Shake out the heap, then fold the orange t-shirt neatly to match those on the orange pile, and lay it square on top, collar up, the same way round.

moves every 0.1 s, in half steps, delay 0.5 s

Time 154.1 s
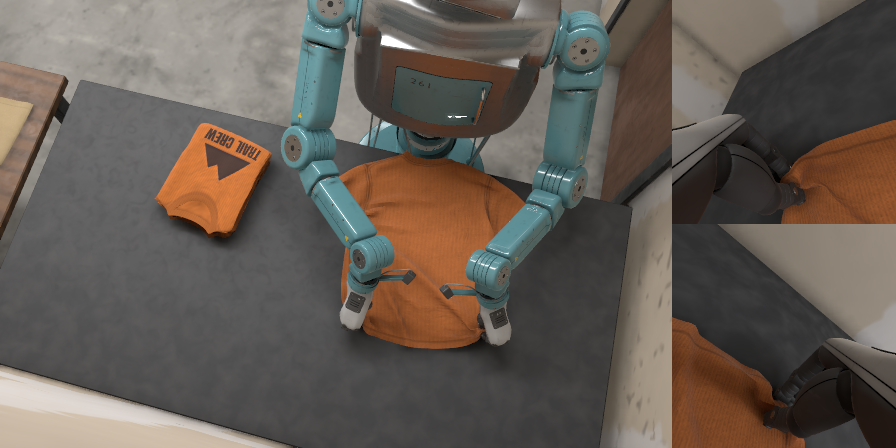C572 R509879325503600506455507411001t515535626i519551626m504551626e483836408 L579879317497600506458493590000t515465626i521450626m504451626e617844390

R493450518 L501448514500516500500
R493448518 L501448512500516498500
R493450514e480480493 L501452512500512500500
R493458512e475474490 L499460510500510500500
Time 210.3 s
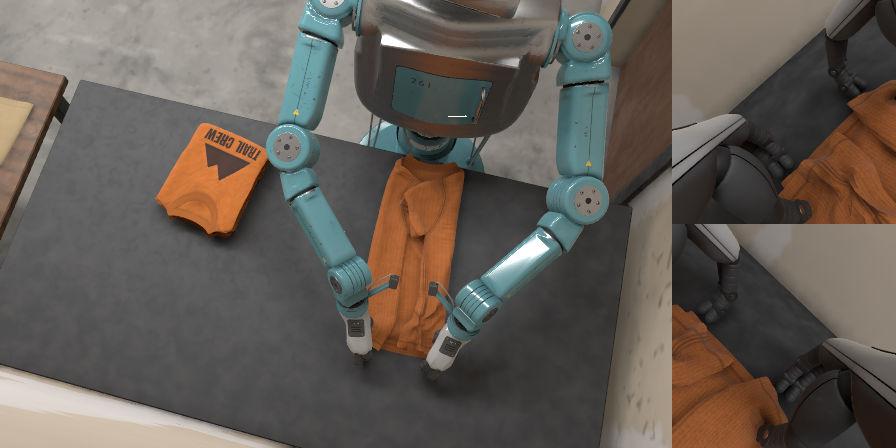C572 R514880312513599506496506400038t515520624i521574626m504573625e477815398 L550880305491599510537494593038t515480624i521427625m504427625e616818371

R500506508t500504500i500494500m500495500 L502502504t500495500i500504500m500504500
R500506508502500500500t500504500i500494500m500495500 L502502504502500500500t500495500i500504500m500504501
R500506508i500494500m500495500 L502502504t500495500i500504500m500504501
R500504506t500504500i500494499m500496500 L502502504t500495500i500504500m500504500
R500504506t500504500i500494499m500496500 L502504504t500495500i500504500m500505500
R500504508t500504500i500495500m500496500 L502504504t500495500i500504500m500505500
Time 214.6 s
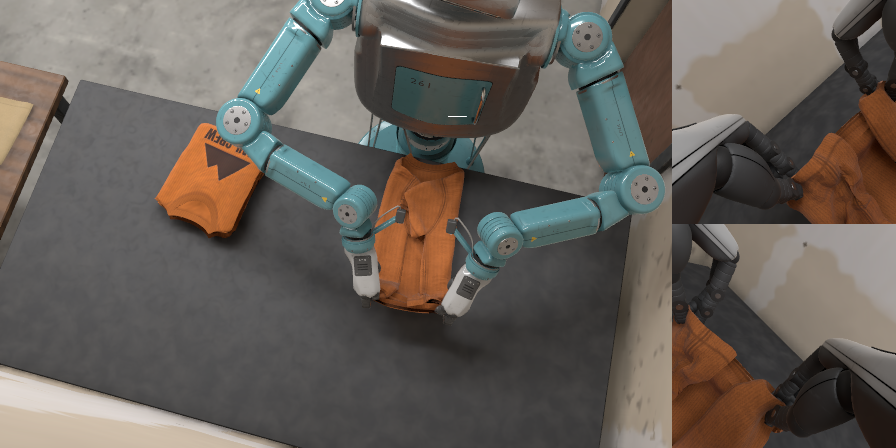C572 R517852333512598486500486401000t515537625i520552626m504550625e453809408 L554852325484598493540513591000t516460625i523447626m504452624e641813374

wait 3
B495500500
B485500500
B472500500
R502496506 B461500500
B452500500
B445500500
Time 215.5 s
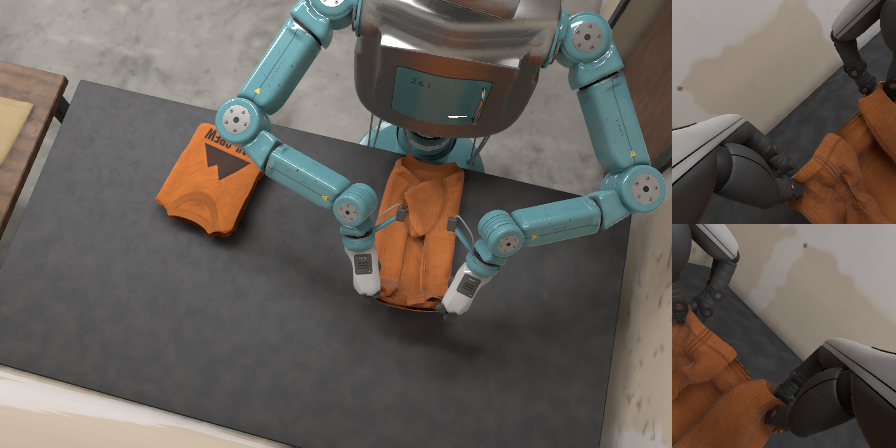C572 R517852333512598486500486401000t515537625i520552626m504550625e452809409 L554852325484598493540513591000t516460625i523447626m504452624e641813375

B440500500
B438500500
B439500500
B441500500
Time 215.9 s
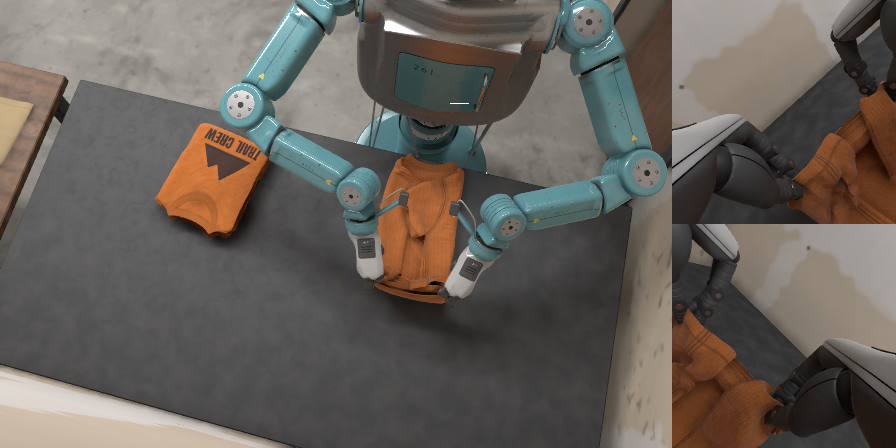C572 R519852344512598486500486401000t515537625i520552626m504550625e455809419 L556852336484598493540513591000t516460625i523447626m504452624e643813385

L500502498 B446500500
B454500500
B464500500
B474500500
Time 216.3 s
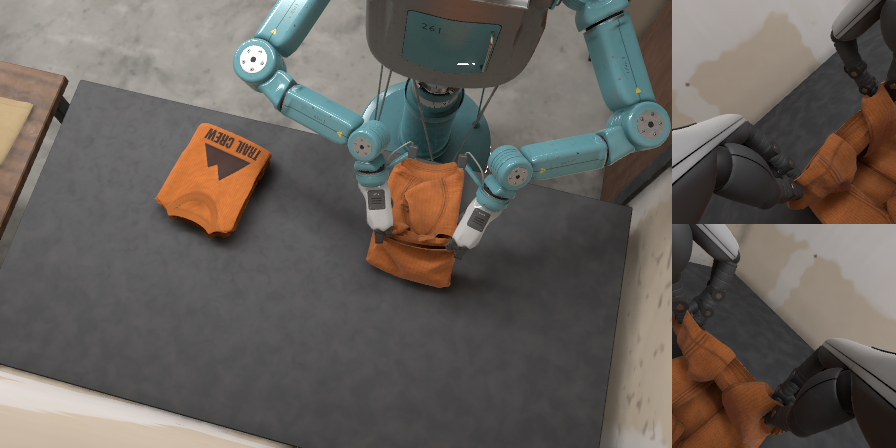C572 R525852370512598486500486401000t515537625i520552626m504550625e460809445 L561852362484598493540513591000t516460625i523447626m504452624e649813410

B486500500
hold
hold
B500500500
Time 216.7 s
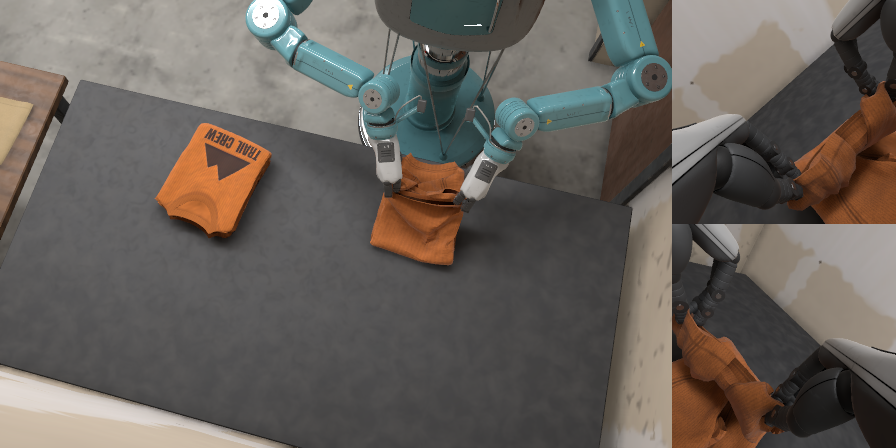C572 R530852394511598486500486401000t515537625i520552626m504550625e465809469 L566852386484598492540514591000t516460625i523447626m504452624e654813434

hold
hold
hold
hold
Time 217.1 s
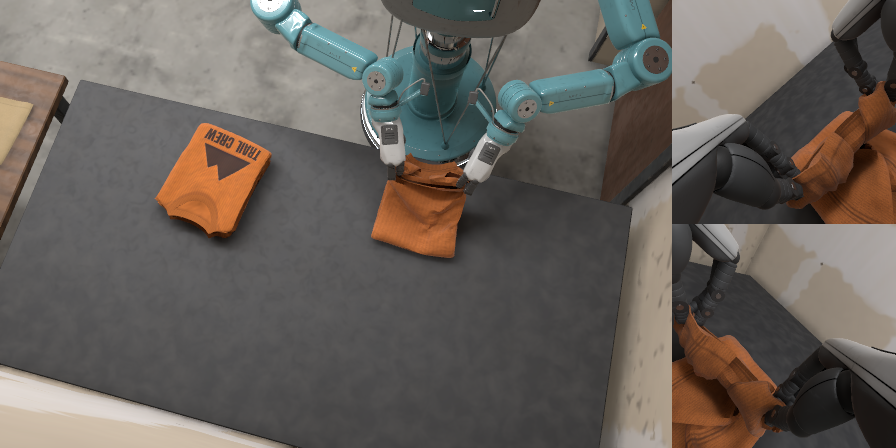C572 R531852401511598486500486401000t515537625i520552626m504550625e466809476 L568852393484598492540514591000t516460625i523447626m504452624e655813442

hold
hold
R500510508496500500500 L500510508496500502500
R499520514490498501500 L501520516492502504500
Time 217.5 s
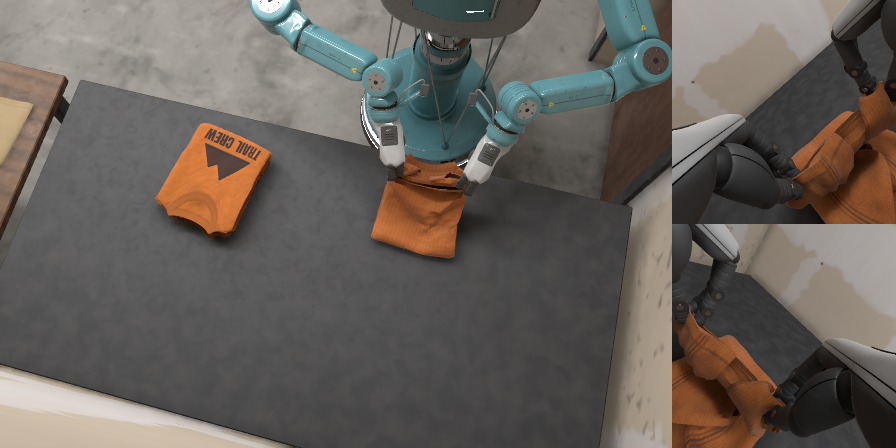C572 R531852401511598486500486401000t515537625i520552626m504550625e466809476 L568852393484598493540513591000t516460625i523447626m504452624e655813442

R501534522484496501500 L503534524486504505500
R502544528482496501500t502520493 L502544528482504507500
R502552528480496501500 L502552526480504507500
R503552524480496501500 L503554524482504507500
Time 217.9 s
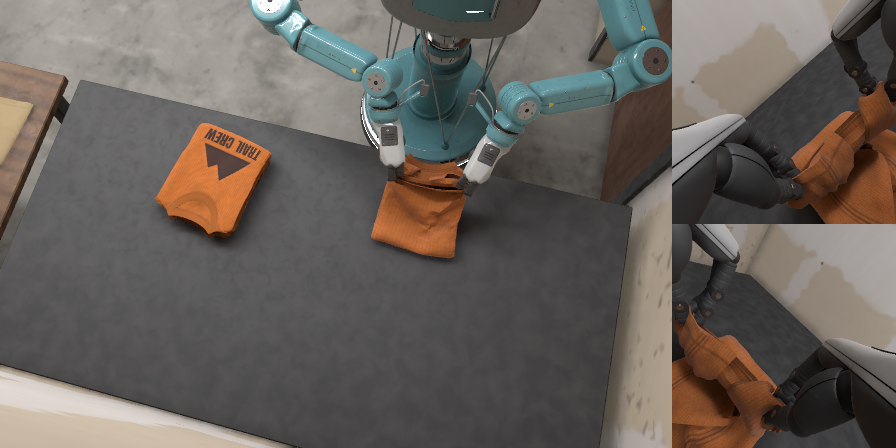C572 R531852401512598486500486401000t515537625i520552626m504550625e466810477 L568852393484598492540514591000t516460625i523447626m504452624e656814442

R503558520482496501500 L505558522482504507500
R503560516482498501500e502542530 L505560518484502505500e510540535
R503554512486498501500 L503554512486502505500e504534528
R502544508490500501500 L500546506490502503500e501528522
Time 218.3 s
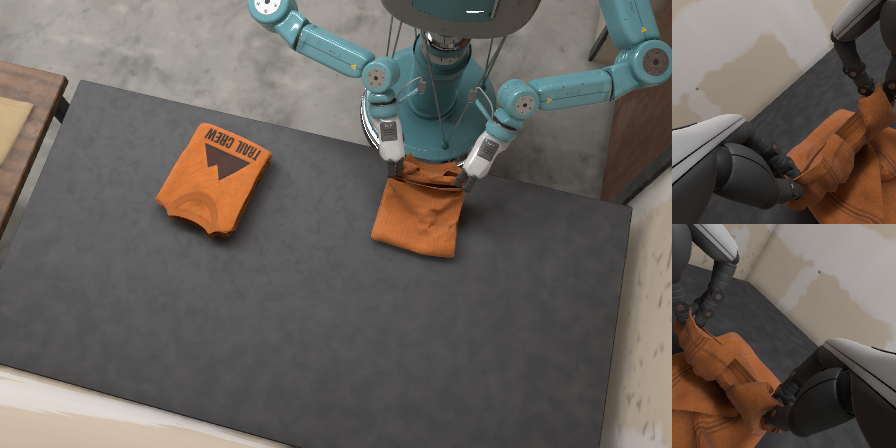C572 R531860406511596475502475403000t515537625i520552626m504550625e463818483 L568860398479596482541525588000t516460625i523447626m504452624e660821448

R500534504494500500500 L500534504494500502500
R500524502496500500500 L500524502
R500514500 L502514500
L502506498500500500500
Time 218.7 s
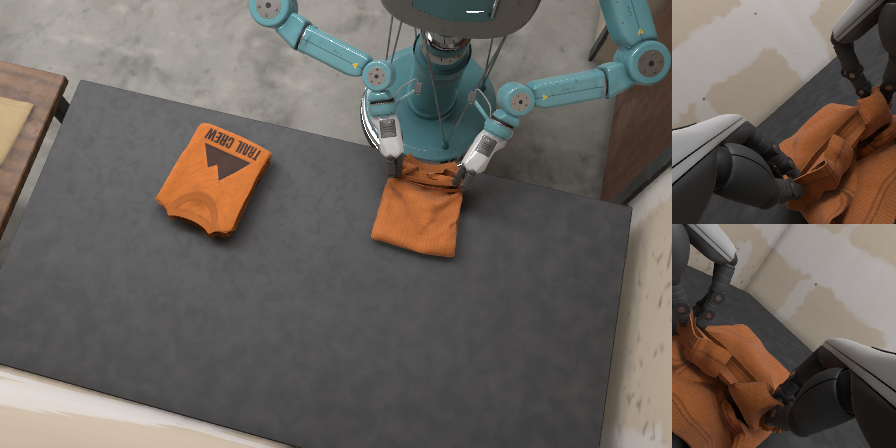C572 R532871409511592464504463407000t515538625i520552626m504550625e463825488 L569871401475593471542537583000t516460625i523447626m504452624e662828453

hold
hold
hold
hold
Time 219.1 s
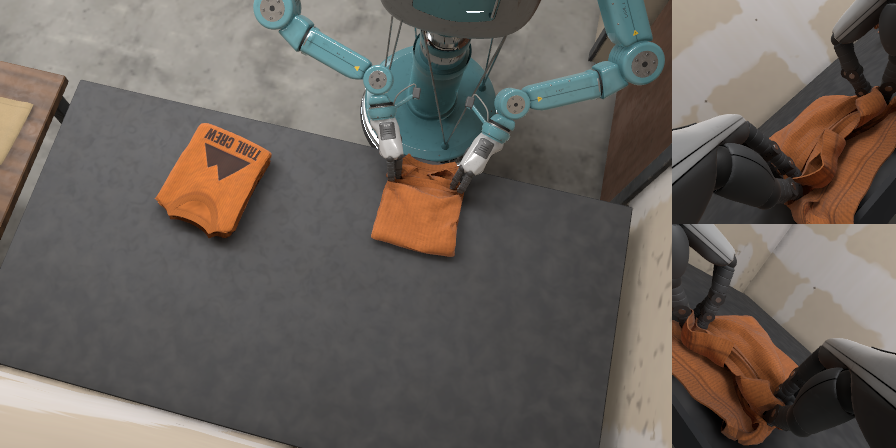C572 R532878410511590459505458409000t515538625i520552626m504550625e465830491 L568878402473590467541542581000t516460625i523446626m504452624e662833457

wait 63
R500504506 L504508506
R499504514 L505508512
R503504522 L507508520
R504504526 L508506527
R506504530502500500500 L508506529
R504504530 L508506529
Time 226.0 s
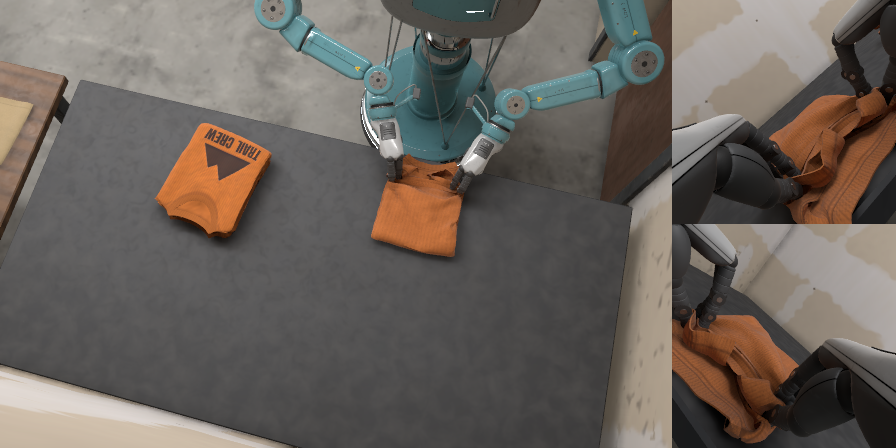C572 R532878410511590458505457410000t515538625i520552626m504551625e465830491 L569878402473590466541542581000t516460625i523446626m504452624e662833457

R504504530 L508506529
R504504528 L506506528
R505504524e496500506 L505506524e508500506
R503504518 L505506518e506498502
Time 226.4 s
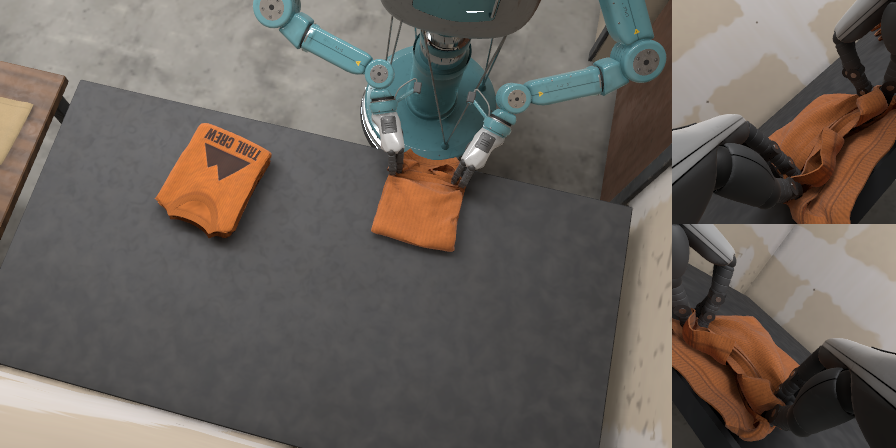C572 R533878416511590458505458410000t515538625i520552626m504551625e464832494 L570878408473590466541543580000t516460625i523446626m504451624e664835460

R501504510 L503506510
hold
hold
hold
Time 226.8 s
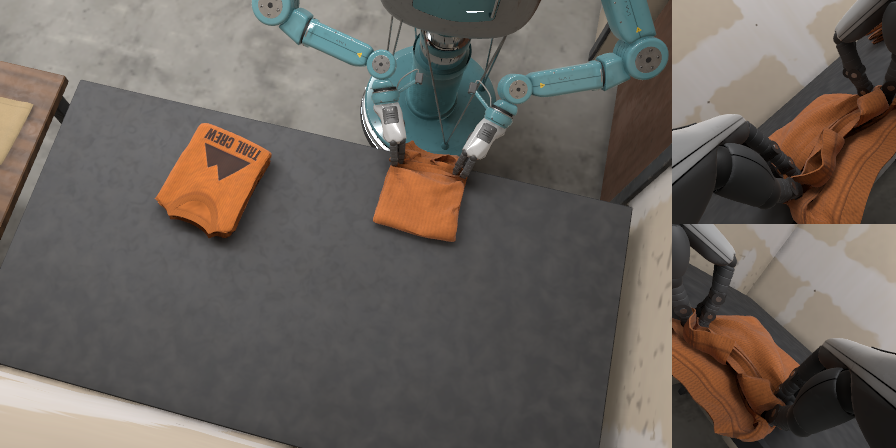C572 R534878421511590458505458410000t515538625i520552626m504551625e463833497 L571878413473590466541543581000t516460625i523446626m504451624e666835462

hold
R501494510490498501500 L505498514492502504500
R503488518480494501500 L508492529482506507500
R503490522474492500500 L510492531475506511500
R503496518474494500500 L507496522475506511500
R501500514474494500500 L505500516475506511500
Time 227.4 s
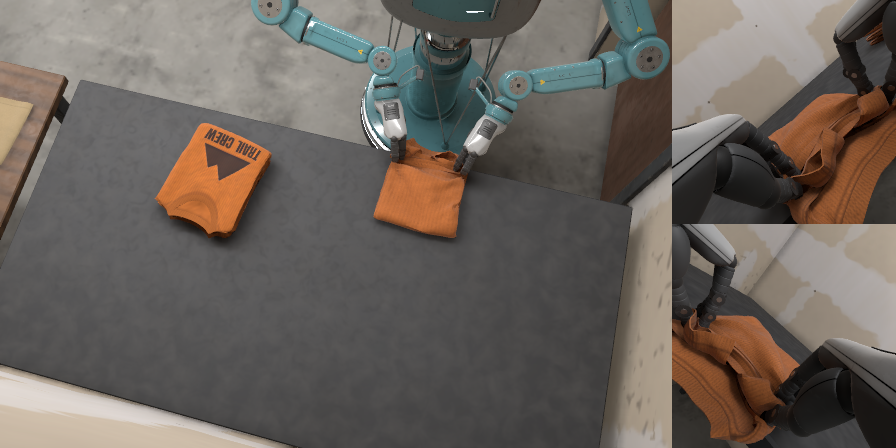C572 R535878423511590458505458410000t515538625i520552626m504551625e463833497 L571878414473590466541543581000t516460625i523446626m504451624e666835462

R501502512474494500500 L503502512475506511500
R501502510478494499500 L504502508481506509500
R502502506484496499500 L502502504486504507500
hold
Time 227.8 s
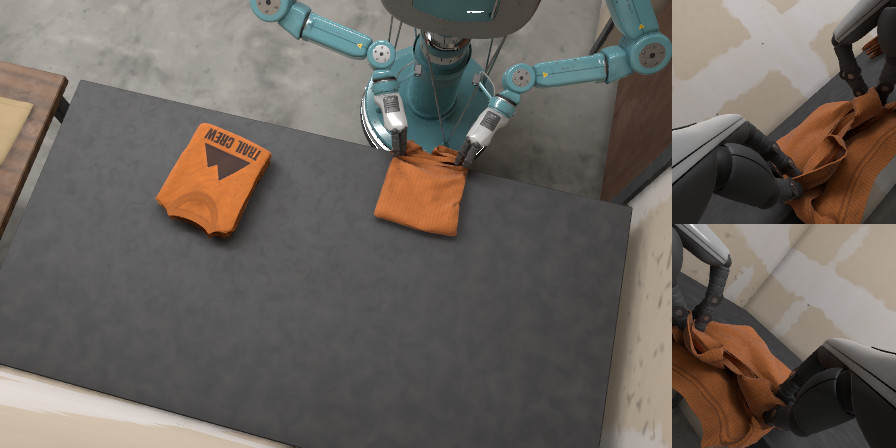C572 R535876425512585448508447416000t515538625i520552626m504551625e461835502 L572877418468584457541553574000t516460625i523446626m504452624e670837468

R500502500496500500500
hold
hold
hold
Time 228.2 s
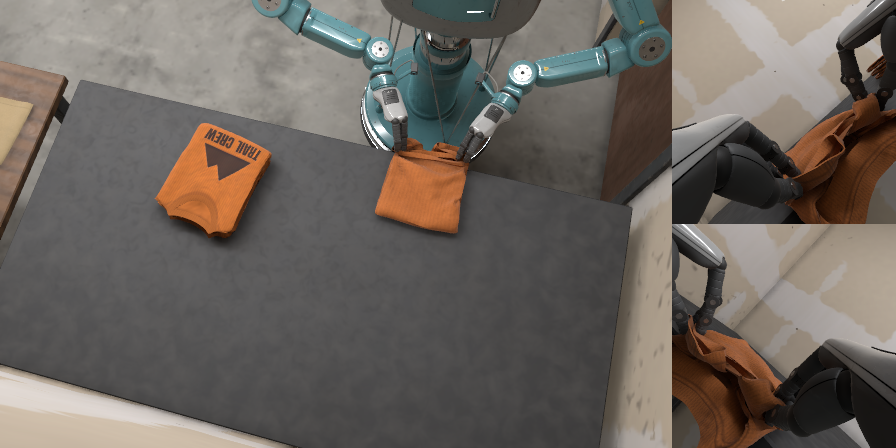C572 R536876428515574434512433427000t515538625i520552626m504550625e461838508 L573877421460574446540567562000t516460625i523446626m504452624e672840475

hold
hold
hold
hold
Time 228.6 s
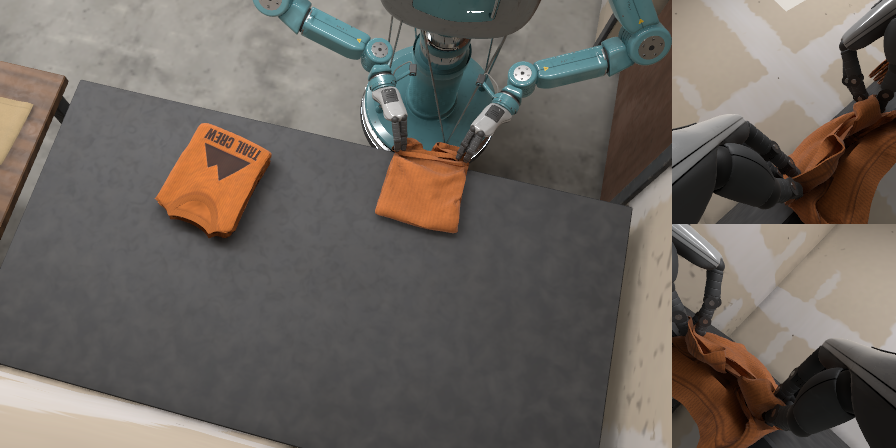C572 R536876428515571431512430430000t515538625i520552626m504550625e462839509 L573877421458571444539570560000t516460625i523446626m504452624e672841476

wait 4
Rt502518494i500487495m500497498 Lt501483493i497513495m500502498
Rt501507497i501497498m500504499 Lt500494497i498504498m500495500
Rt501495499i501510500m500513500 Lt500508499i499492499m500486501
Rt500489499i500513499m500514500 Lt500513500i500485500m500482502
Rt500487500i500516500m500514501 Lt501515500i499487499m500484501
Rt500491500i500509499m500507500 Lt500510500
Rt500497500i500503500m500502500 Lt500503500i500499499m500498500
hold
hold
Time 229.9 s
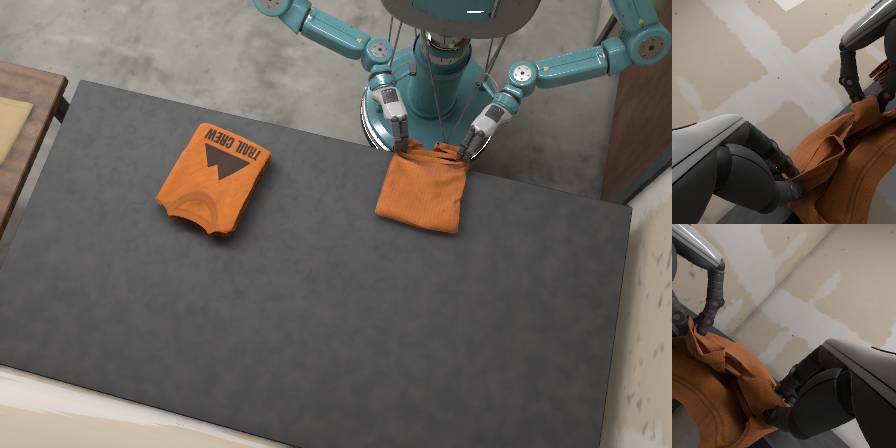C572 R536876428515571431512430430005t515537624i521556626m504558625e462839509 L573877421458571444539570560004t515462624i522442626m504444624e672841476

hold
hold
R495492514e490490501 L509492511
R488484527 L521484521
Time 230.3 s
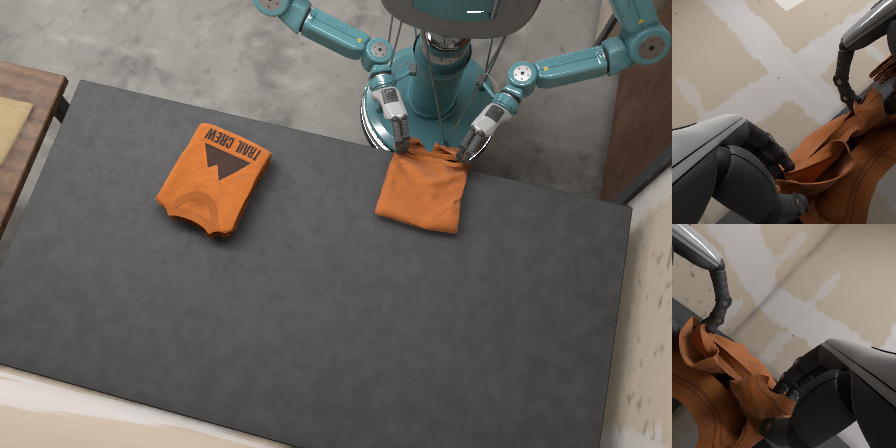C572 R536876428515571431512430430026t515526624i521567625m504567625e462839509 L573877421458571444539570560027t515474624i521432625m504432625e672841476

R484484533498498500500 L529486526498502500500e529478510
R482492533496498502500 L531492522496502500500e529480512
R478498531496498502500 L533498520494504502500e529482516
R476500529494496502500 L533500518492504502500
R478500525494496502500 L529498514492504502500
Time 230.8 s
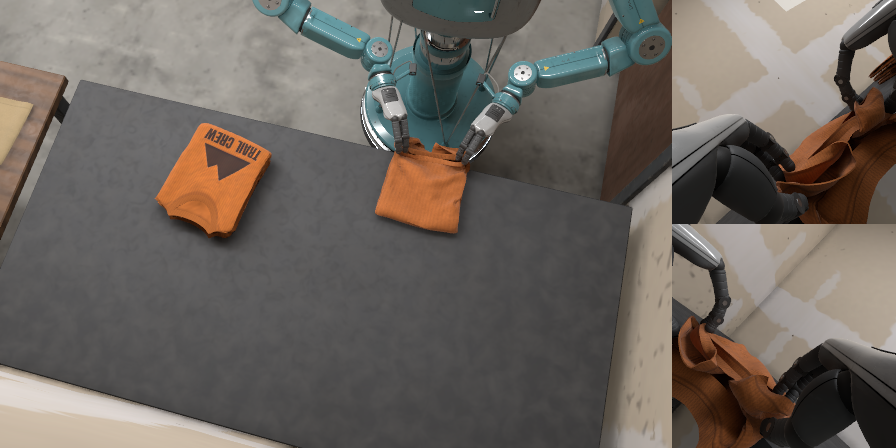C572 R535876429515571431512430430025t515526624i521567625m504567625e461838509 L574876422458571444539570560026t515473624i521433625m504433625e673841476

R485500519496498500500 L521500509
R491500510498498500500 L512500503498502500500
hold
hold
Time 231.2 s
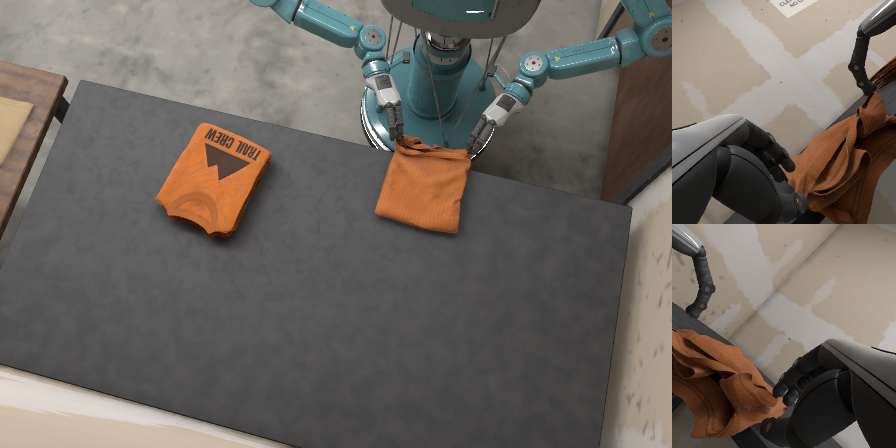C572 R531873436516570430513428432025t515526624i521567625m504567625e456835514 L580874426457570443540572557026t515473624i521433625m504433625e680836479

hold
hold
hold
hold
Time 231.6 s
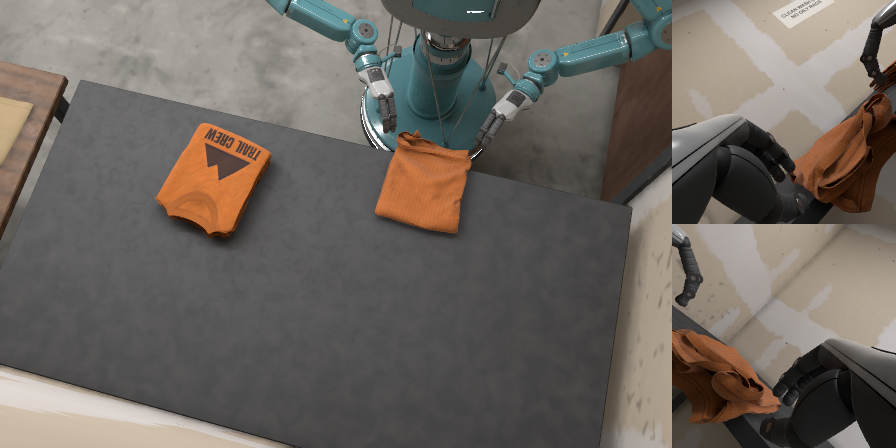C572 R528873440517567428515426434025t515526624i521567625m504567625e453833518 L585874429455567441541574553026t515473624i521433625m504433625e684834481

hold
hold
hold
hold
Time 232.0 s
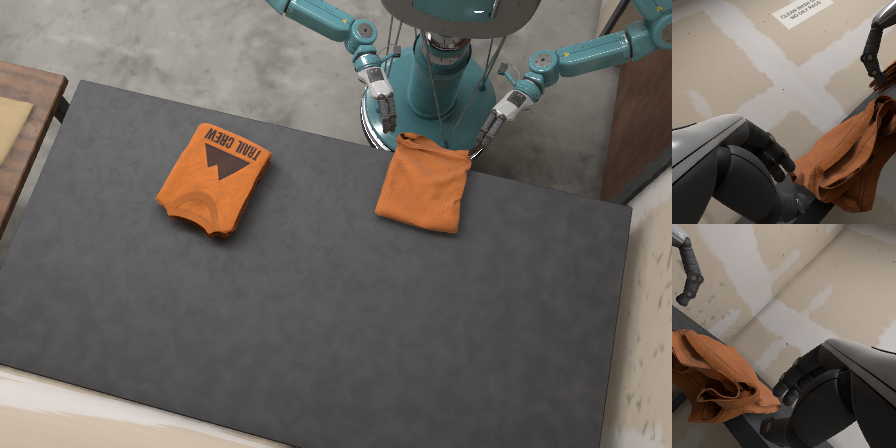C572 R528873440517567428516426434025t515526624i521567625m504567625e453833518 L585874428455567441541574553026t515473624i521433625m504433625e684833481

Ri500501500m500501500 L500502500t500501500
R500504500498500500500t500494500i500506500m500506500 L500504500498500502500t500506500i500494500m500494500
R500506500496500498500t500488500i500512500m500512500 L502508500496502504500t500512500i500489500m500488500
R502510500494498498500t500483500i500516500m500516500 L502512500496502504500t500516500i500484500m500484500
R504512498492496498500t500482500i500518500m500518500 L500516500494502506500t500518500i500483500m500483500
R504516500490496497500t500482500i500518500m500518500 L498518500494502506500t500518500i500482500m500482500
R504514500490496497500t500482500i500518500m500518500 L498518500494504506500t500519500i500482500m500482500
R504512500492496498500t500482499i500513500m500517500 L498516500494504506500t500518498i500486500m500482500
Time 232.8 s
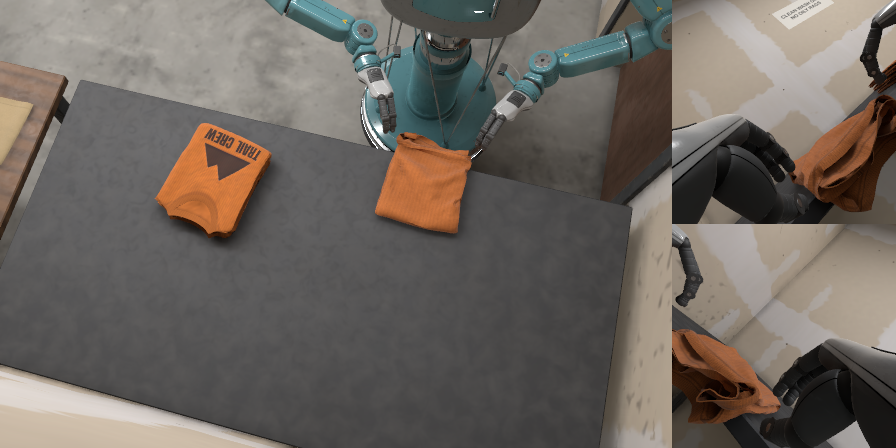C572 R528873439517567428516426435028t515526624i521568625m504568625e453833518 L585874428455567441541575553028t515474624i521432625m504432625e683834482

R504512498492498498500i500509499 L498516502494504506500
R504514498490498497500i500505499 L498516502494504506500i500495499
R506512498490496497500 L496514500494504506500
R506512498492496498500 L496514498494502506500
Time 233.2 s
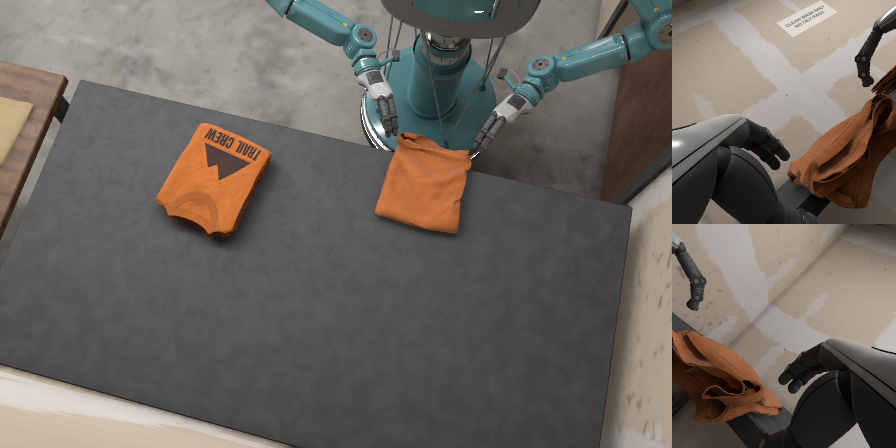C572 R529876439520562424515422439069t515505624i521589626m504589625e455835519 L585877428451562439538578549068t515494625i521411625m504411626e682836483

R506512498492496498500 L496514498492502506500
R506510500492496498500 L494512500492504508500
R506510498492498498500 L494510500494504508500
R508510498492498498500 L494510500494504506500
